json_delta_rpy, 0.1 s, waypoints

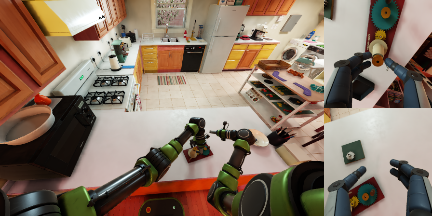R 548 -449 1070, 56 -11 -82, -21 -98 -2, 54, tips 0 -36 146, 12 35 147, -12 35 147. L 446 -262 1039, 1 0 -100, -95 -32 -1, 29, tips 0 24 145, 12 -22 146, -12 -23 146. Base. Camera 130 7 1808, 69 -5 -72, -6 -100 1

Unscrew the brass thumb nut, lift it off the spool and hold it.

{"right": {"position": {"x": -0.1, "y": 0.4, "z": 0.6}, "rotation": {"roll": -0.4, "pitch": -0.4, "yaw": 0.1}, "thumb": {"thumb_x": 0.0, "thumb_y": -0.3, "thumb_z": 0.0}, "index": {"index_x": 0.0, "index_y": 0.4, "index_z": 0.2}, "middle": {"middle_x": 0.0, "middle_y": 0.4, "middle_z": 0.2}}, "left": {"position": {"x": -1.5, "y": 0.4, "z": 1.2}, "rotation": {"roll": -0.1, "pitch": 0.5, "yaw": -22.5}, "grip": 0.24, "thumb": {"thumb_x": 0.0, "thumb_y": 0.8, "thumb_z": 0.9}, "index": {"index_x": 0.0, "index_y": 0.5, "index_z": -0.7}, "middle": {"middle_x": 0.0, "middle_y": 0.0, "middle_z": -0.7}}, "base": {"forward": -0.3, "left": -0.4, "turn_left": 0.0}}
